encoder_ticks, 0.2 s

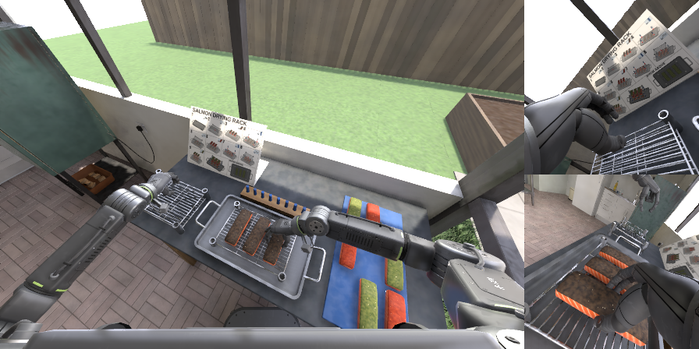R joints 37 45 -76 107 68 -39 -10, 366 -51 59, -20 15 -97, 43 90 5, 42, tips 13 11 105, 20 65 105, 5 66 105, -9 36 47, -18 35 43. L joints -1 53 -10 111 27 -37 25, 529 332 175, 39 -1 -92, -91 14 -39, 27, tips 13 -20 104, 20 -59 105, 6 -59 105, -8 -33 56, -18 -33 50. Torso joints 872. Base. Head 0 49. Camera 131 1 700, 66 0 -75, 0 -100 0
2464,2558,1188,3262,2820,1608,1938,42,13,11,105,20,65,105,5,66,105,-9,36,47,-18,35,43,2032,2646,1931,3312,2350,1621,2337,27,13,-20,104,20,-59,105,6,-59,105,-8,-33,56,-18,-33,50,872,0,0,2048,2048,2602

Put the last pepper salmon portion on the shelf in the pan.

2454,2548,1182,3239,2821,1623,1921,27,15,23,103,19,60,104,5,60,104,-9,36,47,-18,35,43,2032,2646,1931,3312,2350,1622,2337,26,13,-20,104,20,-59,105,6,-59,105,-8,-33,56,-18,-33,50,873,0,0,2048,2048,2602
